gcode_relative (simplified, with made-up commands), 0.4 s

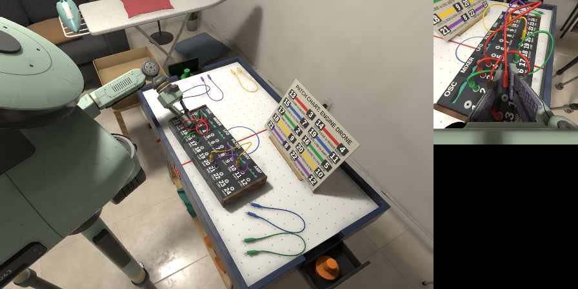R 609 130 858, 0 -81 -59, -100 0 0, 11. Base. Camera 103 -459 1660, 47 41 -78, 66 -75 0

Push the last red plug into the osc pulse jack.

G91 G1 X1.6 Y6.8 Z-7.8 A0.0 B0.0 C0.0 S7.1
